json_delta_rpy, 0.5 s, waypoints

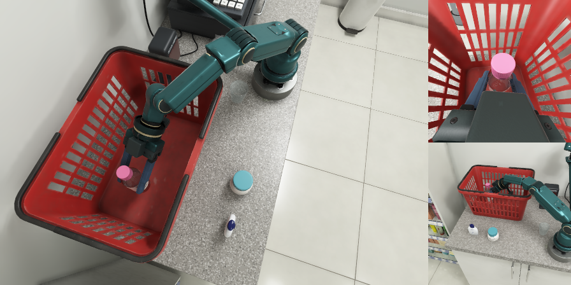R 487 -274 112, 74 -16 -65, -21 -98 0, 46. Camera 532 -50 684, -34 -10 -93, -31 95 1

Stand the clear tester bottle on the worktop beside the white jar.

{"arm": {"position": {"x": -22.3, "y": 23.9, "z": 103.1}, "rotation": {"roll": 0.0, "pitch": 0.1, "yaw": -6.4}, "grip": 0.52}}
